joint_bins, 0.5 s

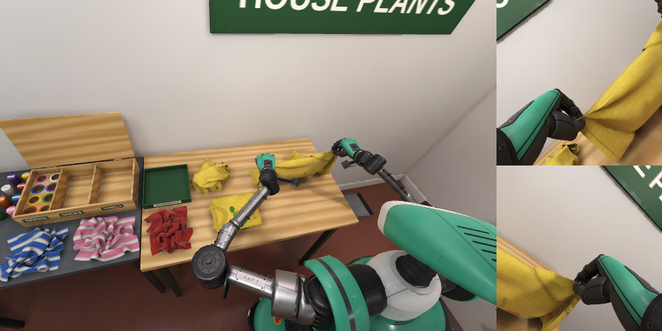R joints 55 41 -37 120 18 -80 47, 593 -158 247, 47 0 -88, 88 -1 47, 0, tips 18 47 122, 19 60 127, 5 53 125, -12 50 122, -27 51 109. L joints 82 64 -76 117 35 -45 56, 596 168 203, 45 -12 -89, -85 25 -46, 0, tips 16 -45 122, 16 -60 126, 4 -54 124, -12 -50 122, -28 -53 109. Torso joints 231. Base. Camera 14 484 971, 60 -23 -76, -25 -96 10

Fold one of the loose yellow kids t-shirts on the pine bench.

108 141 132 149 142 118 132 1 128 128 128 128 128 128 128 128 128 128 128 128 128 128 128 128 139 115 146 137 120 127 0 128 128 128 128 128 128 128 128 128 128 128 128 128 128 128 129 128 128 128
